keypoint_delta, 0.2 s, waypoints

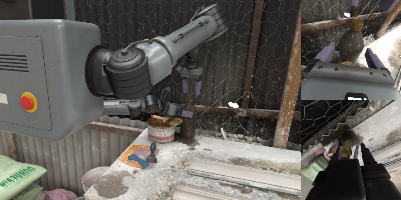R 214 243 1041, 8 99 12, 76 1 -64, 60. L 182 353 1043, 84 32 44, 46 0 -89, 94. Base. Camera 498, 0 27 96, 100 -2 0

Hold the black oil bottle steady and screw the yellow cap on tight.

R495487464508494520517494532 L476484487496512499496512499 B500500500
